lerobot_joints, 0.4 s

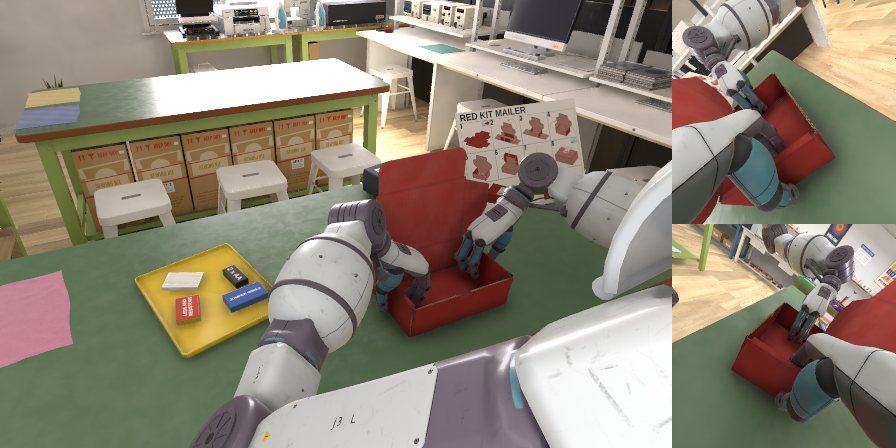R joints 45 36 -20 96 78 -82 -65, 646 -216 28, 5 9 -100, 7 99 9, 3, tips 21 48 151, 30 71 153, 6 71 153. L joints 63 31 -53 99 69 -69 -49, 648 9 26, 13 3 -99, 7 100 4, 50, tips 21 -23 153, 30 -93 155, 6 -93 154. Torso joints 466. Base. Camera 54 486 685, 75 -41 -53, -48 -88 -1
{"right_j1.pos": 44.6, "right_j2.pos": 35.8, "right_j3.pos": -20.1, "right_j4.pos": 96.1, "right_j5.pos": 77.8, "right_j6.pos": -82.0, "right_j7.pos": -64.9, "right_grip.pos": 3, "right_thumb_x.pos": 21.3, "right_thumb_y.pos": 47.7, "right_thumb_z.pos": 151.3, "right_index_x.pos": 29.5, "right_index_y.pos": 71.3, "right_index_z.pos": 152.6, "right_middle_x.pos": 5.7, "right_middle_y.pos": 71.3, "right_middle_z.pos": 153.2, "left_j1.pos": 62.5, "left_j2.pos": 31.0, "left_j3.pos": -52.6, "left_j4.pos": 98.7, "left_j5.pos": 68.7, "left_j6.pos": -69.4, "left_j7.pos": -49.5, "left_grip.pos": 42, "left_thumb_x.pos": 21.1, "left_thumb_y.pos": -22.6, "left_thumb_z.pos": 153.1, "left_index_x.pos": 29.6, "left_index_y.pos": -93.3, "left_index_z.pos": 154.9, "left_middle_x.pos": 5.9, "left_middle_y.pos": -92.9, "left_middle_z.pos": 154.0, "t1.pos": 466.4, "forward.pos": 0.0, "left.pos": 0.0, "turn_left.pos": 0.0}

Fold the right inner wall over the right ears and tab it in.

{"right_j1.pos": 44.5, "right_j2.pos": 35.7, "right_j3.pos": -20.2, "right_j4.pos": 95.8, "right_j5.pos": 77.6, "right_j6.pos": -81.9, "right_j7.pos": -65.1, "right_grip.pos": 0, "right_thumb_x.pos": 21.9, "right_thumb_y.pos": 57.6, "right_thumb_z.pos": 147.9, "right_index_x.pos": 29.7, "right_index_y.pos": 68.4, "right_index_z.pos": 151.8, "right_middle_x.pos": 6.3, "right_middle_y.pos": 65.8, "right_middle_z.pos": 150.7, "left_j1.pos": 65.5, "left_j2.pos": 31.5, "left_j3.pos": -51.7, "left_j4.pos": 102.4, "left_j5.pos": 69.6, "left_j6.pos": -73.7, "left_j7.pos": -45.4, "left_grip.pos": 42, "left_thumb_x.pos": 21.2, "left_thumb_y.pos": -22.7, "left_thumb_z.pos": 153.1, "left_index_x.pos": 30.3, "left_index_y.pos": -94.2, "left_index_z.pos": 154.6, "left_middle_x.pos": 5.9, "left_middle_y.pos": -93.0, "left_middle_z.pos": 154.0, "t1.pos": 466.0, "forward.pos": 0.1, "left.pos": -0.1, "turn_left.pos": 0.0}
